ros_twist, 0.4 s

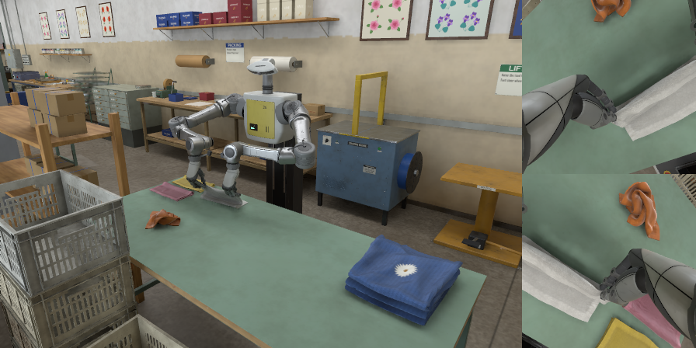R 557 -41 888, -56 -5 -83, 83 8 -56, 0, tips 17 40 135, 26 54 136, 5 54 135, -11 52 132. L 526 174 888, -55 -5 -83, -83 -8 56, 0, tips 18 -48 134, 24 -63 135, 6 -49 134, -11 -52 131. Base. Camera 1750 1410 1600, -71 -62 -33, -65 76 -1

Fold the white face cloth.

right_twist: {linear: {x: 0.073, y: 0.006, z: 0.026}, angular: {x: 0.02, y: -0.08, z: 0.00}}
right_gripper: {position: 0.000}
right_thumb: {thumb_x: 0.000, thumb_y: 0.000, thumb_z: 0.000}
right_index: {index_x: 0.000, index_y: 0.000, index_z: 0.000}
right_middle: {middle_x: 0.000, middle_y: 0.000, middle_z: 0.000}
right_ring: {ring_x: 0.000, ring_y: 0.000, ring_z: 0.000}
left_twist: {linear: {x: 0.079, y: 0.008, z: 0.026}, angular: {x: 0.00, y: -0.04, z: 0.00}}
left_gripper: {position: 0.000}
left_thumb: {thumb_x: 0.000, thumb_y: 0.000, thumb_z: 0.000}
left_index: {index_x: 0.000, index_y: 0.000, index_z: 0.000}
left_middle: {middle_x: 0.000, middle_y: 0.000, middle_z: 0.000}
left_ring: {ring_x: 0.000, ring_y: 0.000, ring_z: 0.000}
cmd_vel: {linear: {x: 0.000, y: 0.000}, angular: {z: 0.000}}
